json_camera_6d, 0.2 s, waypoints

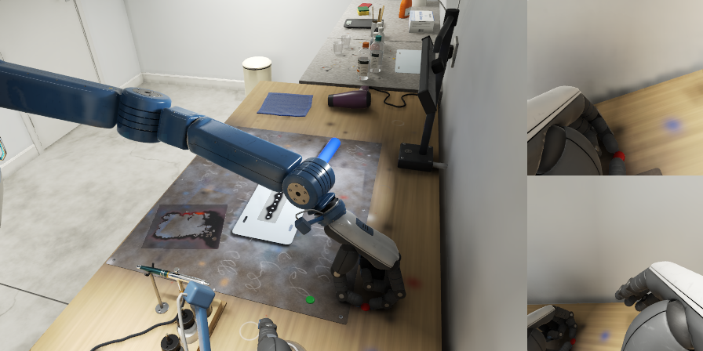R 80 239 556, 26 4 96, 94 23 -26, 136, tips 21 -15 175, 30 148 177, 6 149 178, -18 150 173, -40 147 146. L 206 263 799, 1 96 28, -97 -6 24, 1, tips 25 -49 154, 26 -81 156, 9 -62 101, -14 -57 90, -30 -56 81. Camera 687, -6 -81 -58
{"right": {"position": [0.080, 0.239, 0.556], "rotation": [0.231, -0.973, -0.026, 0.937, 0.230, -0.262], "gripper": 0.136, "thumb": [0.021, -0.015, 0.175], "index": [0.030, 0.148, 0.177], "middle": [0.006, 0.149, 0.178], "ring": [-0.018, 0.150, 0.173], "little": [-0.040, 0.147, 0.146]}, "left": {"position": [0.206, 0.263, 0.799], "rotation": [-0.245, 0.276, -0.929, -0.969, -0.063, 0.237], "gripper": 0.001, "thumb": [0.025, -0.049, 0.154], "index": [0.026, -0.081, 0.156], "middle": [0.009, -0.062, 0.101], "ring": [-0.014, -0.057, 0.090], "little": [-0.030, -0.056, 0.081]}}

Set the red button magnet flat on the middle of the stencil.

{"right": {"position": [0.079, 0.239, 0.556], "rotation": [0.230, -0.973, -0.026, 0.937, 0.229, -0.263], "gripper": 0.136, "thumb": [0.021, -0.015, 0.175], "index": [0.030, 0.148, 0.177], "middle": [0.006, 0.149, 0.178], "ring": [-0.018, 0.150, 0.173], "little": [-0.040, 0.147, 0.146]}, "left": {"position": [0.200, 0.249, 0.803], "rotation": [-0.245, 0.274, -0.930, -0.969, -0.062, 0.237], "gripper": 0.000, "thumb": [0.025, -0.051, 0.154], "index": [0.026, -0.079, 0.155], "middle": [0.009, -0.062, 0.098], "ring": [-0.014, -0.058, 0.087], "little": [-0.030, -0.057, 0.079]}}
